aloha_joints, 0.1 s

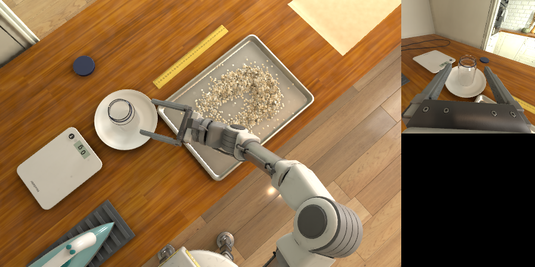R joints -6 58 44 110 68 44 30, 242 490 163, -51 82 -24, 85 53 0, 80. Torso joints 383. Camera 192 212 1062, 14 17 -98, 77 -64 0
[-0.098, 1.014, 0.772, 1.920, 1.184, 0.760, 0.526, 1.00, 0.383]

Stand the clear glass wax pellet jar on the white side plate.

done
